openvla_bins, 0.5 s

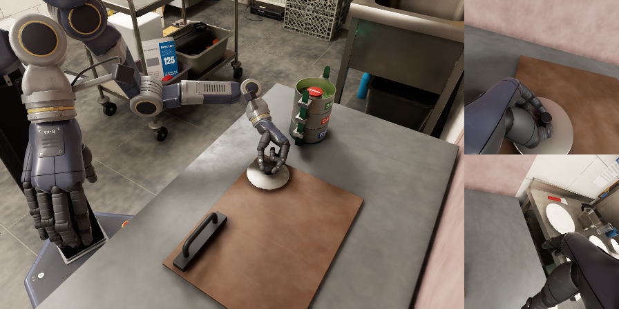R -221 77 530, 1 72 70, 17 69 -71, 96, tips 15 -12 123, 21 106 124, 4 106 125, -13 107 122, -28 104 102. L 104 38 972, -25 96 -12, -95 -22 24, 8, tips 15 -29 124, 16 -60 125, 6 -44 71, -10 -40 63, -21 -39 57. Base. Camera 738, -1 -72 -70

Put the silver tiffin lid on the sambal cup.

128 128 128 128 128 128 255 128 128 128 128 128 128 128 128 128 128 128 128 128 128 128 128 100 102 128 128 128 0 128 128 128 128 128 128 128 128 124 128 128 125 128 128 126 128 128 128
